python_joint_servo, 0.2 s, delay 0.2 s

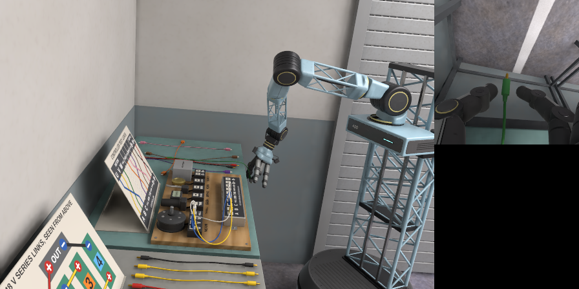R joints 14 75 -40 119 -55 -60 -48, 500 -394 756, 46 -1 -89, 14 99 6, 29, tips 0 -27 176, 30 121 160, 0 26 178, -30 124 158. Torso joints 625. Base. Camera 1528 1372 1612, -40 -86 -32, -92 39 8
arm.servo_j([0.249, 1.303, -0.698, 2.071, -0.955, -1.039, -0.841])
arm.gripper.move(0.029)
arm.move_thumb(0.000, -0.027, 0.176)
arm.move_index(0.030, 0.121, 0.160)
arm.move_middle(0.000, 0.026, 0.178)
arm.move_ring(-0.030, 0.124, 0.158)
torso.move(0.625)
base.move(0.000, 0.000, 0.000)

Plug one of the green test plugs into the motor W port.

arm.servo_j([0.251, 1.301, -0.700, 2.078, -0.956, -1.044, -0.846])
arm.gripper.move(0.012)
arm.move_thumb(0.000, -0.017, 0.176)
arm.move_index(0.030, 0.125, 0.157)
arm.move_middle(0.000, 0.017, 0.178)
arm.move_ring(-0.030, 0.124, 0.157)
